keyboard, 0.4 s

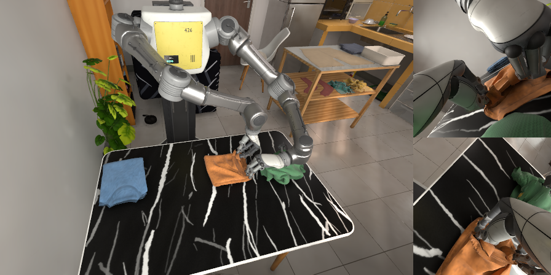R 189 685 652, -55 82 -13, 80 57 19, 0, tips 18 46 134, 26 57 136, 3 54 135, -11 50 131. L 215 685 533, -60 79 -13, 77 62 18, 0, tips 17 -41 134, 25 -52 135, 7 -52 135, -11 -51 132. Base. Camera 1461, 3 67 74, 100 -4 0

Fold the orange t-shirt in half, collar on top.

R> z14 thumb -9 -56 27 index 6 40 14 middle 0 26 8 ring 0 16 1 L> z12 thumb -7 50 25 index 8 -40 15 middle 2 -30 8 ring 0 -14 0
